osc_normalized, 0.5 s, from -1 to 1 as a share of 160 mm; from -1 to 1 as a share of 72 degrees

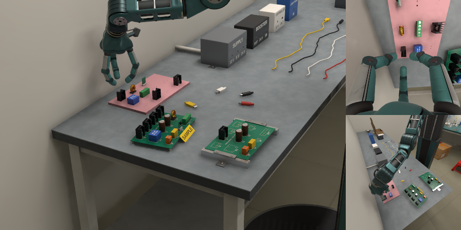R 617 101 82, 0 0 -100, -63 78 0, 34, tips 0 -25 152, 22 13 153, -22 13 152. Base. Camera -13 1522 763, 27 -84 -47, -96 -29 -4

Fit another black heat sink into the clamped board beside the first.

[0.000, 0.000, -0.140, 0.000, 0.000, 0.000, 0.55, 0.000, 0.000, 0.000, 0.000, 0.000, 0.000, 0.000, 0.000, 0.000, 0.000, 0.000, 0.000]
